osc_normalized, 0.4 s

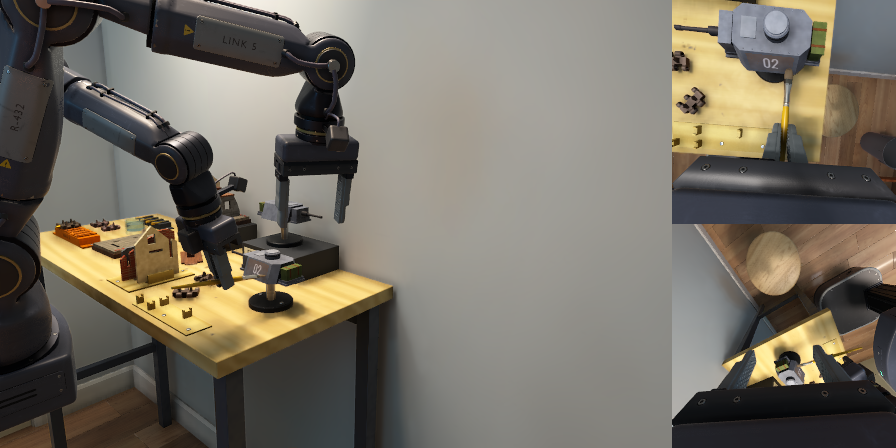R 418 -440 224, 8 19 -98, -91 41 1, 80. L 373 -270 91, 28 0 -96, 0 -100 0, 8. Base. Camera -90 -959 389, 71 66 -24, 68 -73 1

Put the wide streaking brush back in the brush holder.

[0.000, 0.000, 0.000, 0.000, 0.000, 0.000, -0.46, -0.073, 0.003, -0.065, 0.000, 0.000, 0.000, 1.00, 0.000, 0.000, 0.000]
